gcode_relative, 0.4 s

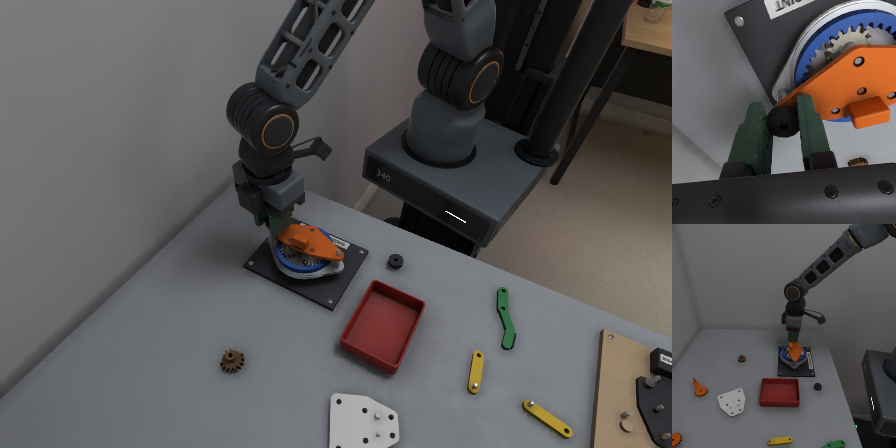R 465 -74 78, 0 0 -100, -5 100 0, 24. Base. Camera 758 279 566, -54 -41 -74, -65 76 5

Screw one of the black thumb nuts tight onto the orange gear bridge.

G91 G1 X0.0 Y0.0 Z0.0 A-0.1 B0.0 C6.8 S37.5
